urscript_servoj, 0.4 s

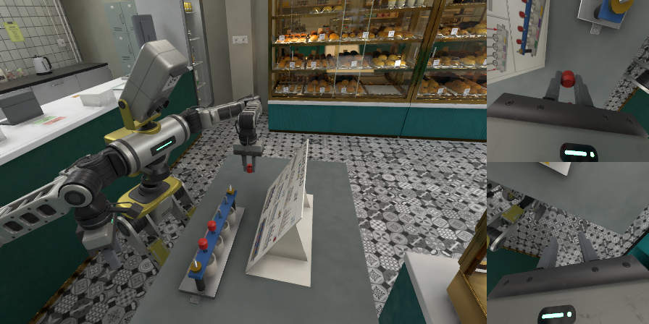R joints 98 88 -72 126 -74 111 -11, 294 -360 1042, 0 0 -100, 78 -62 0, 39. L joints 96 56 -84 124 -81 97 -5, 353 197 986, 0 0 -100, -96 -27 0, 25. Torso joints 381. Base. Camera 783 -521 1529, -46 72 -52, 86 51 -6
servoj([1.7154, 1.5378, -1.2636, 2.1927, -1.2933, 1.9291, -0.1940]) # right
rq_move(163) # right
servoj([1.6729, 0.9710, -1.4621, 2.1678, -1.4151, 1.6981, -0.0861]) # left
rq_move(197) # left
set_torso([0.381])
set_base([0.000, 0.000, 0.0000])

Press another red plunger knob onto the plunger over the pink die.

servoj([1.7133, 0.6282, -1.4353, 2.0244, -1.3693, 1.7168, 0.1316]) # left
rq_move(228) # left
set_base([0.000, 0.000, -0.0002])
